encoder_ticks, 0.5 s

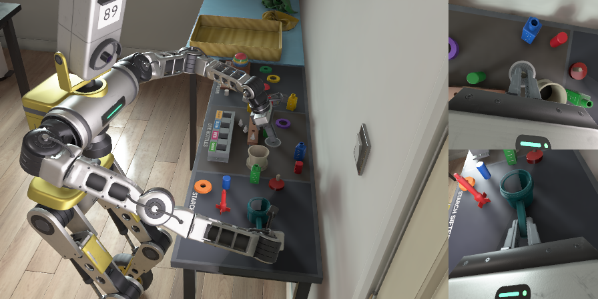R joints 67 -3 -43 12 -89 86 -104, 550 10 28, -24 75 -62, 95 31 0, 15. L joints 32 72 -35 103 -119 70 33, 479 417 76, 42 6 -90, 14 -99 0, 10. Torso joints 368. Base. Camera 706 -866 1022, -24 75 -62, 94 34 5
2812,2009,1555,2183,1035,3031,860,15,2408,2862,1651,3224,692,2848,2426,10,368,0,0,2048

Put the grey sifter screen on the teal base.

2811,2010,1555,2186,1035,3031,862,0,2539,2725,1617,3346,651,3046,2497,0,368,0,0,2048
